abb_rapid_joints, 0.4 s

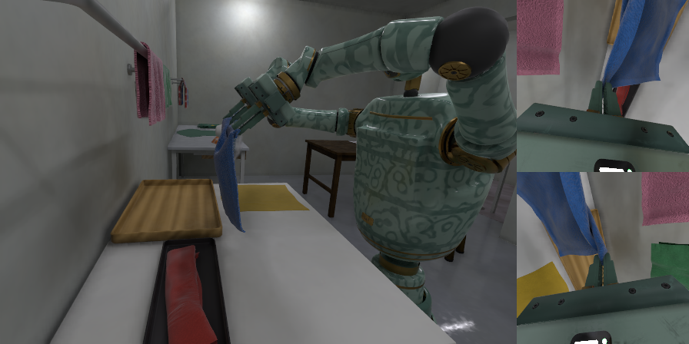R joints 97 27 -61 106 92 -121 14, 594 -107 322, 74 6 -67, 67 1 74, 4. L joints 133 27 -106 104 96 -81 15, 593 83 319, 74 -5 -67, -67 -1 -74, 5. Torso joints 298. Base. Camera 693 702 386, -23 -94 -26, -97 22 6
T_ROB_R: MoveAbsJ [97.4,27.4,-60.8,105.5,92.1,-121.4,14.1], vmax, fine, tool0;
T_ROB_R: g_MoveTo 4.4;
T_ROB_L: MoveAbsJ [133.5,26.9,-106.4,103.8,95.9,-81.1,14.9], vmax, fine, tool0;
T_ROB_L: g_MoveTo 4.6;
Set_torso [297.9];
Set_base [0.0,0.0,0.0];

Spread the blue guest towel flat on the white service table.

T_ROB_R: MoveAbsJ [97.4,27.4,-60.8,105.6,92.0,-121.5,14.1], vmax, fine, tool0;
T_ROB_R: g_MoveTo 5.5;
T_ROB_L: MoveAbsJ [133.5,26.9,-106.4,103.9,95.8,-81.1,15.0], vmax, fine, tool0;
T_ROB_L: g_MoveTo 5.5;
Set_base [0.0,-0.1,0.0];
